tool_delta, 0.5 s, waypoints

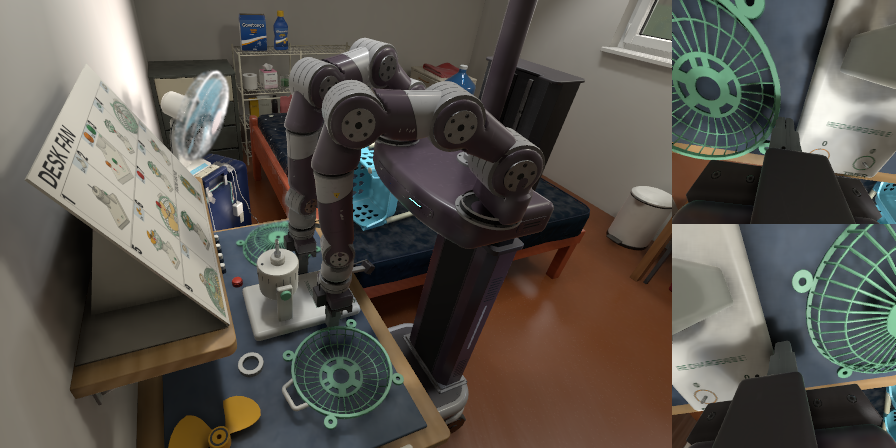R -53 713 775, 0 100 0, -37 0 93, 0. L 32 701 584, 1 100 1, -37 0 93, 0. Base. Camera 754, 3 58 81, 100 -6 0

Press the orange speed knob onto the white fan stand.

R500500500500500500500 L506491505500500500505 B500500500
